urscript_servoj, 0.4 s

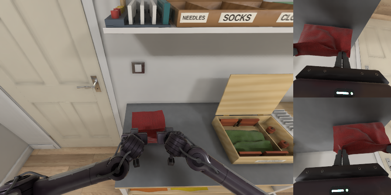R joints 13 38 -48 121 -2 -74 58, 489 -100 974, 67 3 -74, -4 100 0, 2. L joints 29 32 -74 116 40 -82 39, 483 55 974, 67 3 -74, -5 100 0, 2. Torso joints 830. Base. Head 0 42. Camera 138 0 1548, 74 0 -67, 0 -100 0
servoj([0.2285, 0.6625, -0.8401, 2.1180, -0.0288, -1.2831, 1.0156]) # right
rq_move(250) # right
servoj([0.5076, 0.5554, -1.2958, 2.0221, 0.6914, -1.4247, 0.6882]) # left
rq_move(250) # left
set_torso([0.830])
set_base([0.000, 0.000, 0.0000])
set_head([-0.0010, 0.7338])

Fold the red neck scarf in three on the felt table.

servoj([0.2720, 0.5838, -0.7466, 2.0839, -0.0842, -1.2962, 0.9638]) # right
rq_move(255) # right
servoj([0.5125, 0.5091, -1.1666, 1.9956, 0.6369, -1.4185, 0.6235]) # left
rq_move(255) # left
